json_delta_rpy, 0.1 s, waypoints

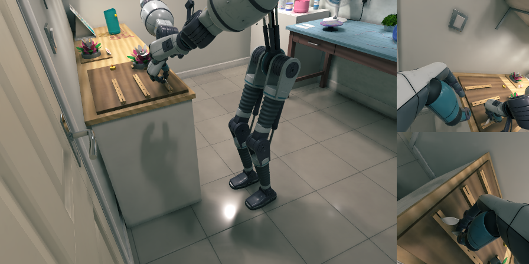R 451 -193 870, -36 -52 -78, 91 -4 -41, 0, tips 21 47 153, 34 65 155, 9 66 154. L 512 111 1080, -25 -79 -57, -97 20 14, 16, tips 22 -32 153, 23 -83 155, 9 -55 92. Base. Camera 791 1078 1398, -31 -77 -56, -91 41 -7

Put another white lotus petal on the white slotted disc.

{"right": {"position": {"x": 0.0, "y": 0.1, "z": 0.2}, "rotation": {"roll": 0.2, "pitch": -0.3, "yaw": 0.2}, "thumb": {"thumb_x": 0.9, "thumb_y": 6.9, "thumb_z": -1.7}, "index": {"index_x": -1.3, "index_y": -5.7, "index_z": -2.0}, "middle": {"middle_x": -0.1, "middle_y": -1.7, "middle_z": -0.5}}, "left": {"position": {"x": -0.1, "y": -0.6, "z": -0.1}, "rotation": {"roll": -0.3, "pitch": 0.1, "yaw": 0.0}, "thumb": {"thumb_x": -0.1, "thumb_y": -0.1, "thumb_z": 0.0}, "index": {"index_x": 0.1, "index_y": -0.3, "index_z": 0.6}, "middle": {"middle_x": -0.1, "middle_y": -0.2, "middle_z": -0.4}}, "base": {"forward": 0.5, "left": -0.3, "turn_left": 0.0}}
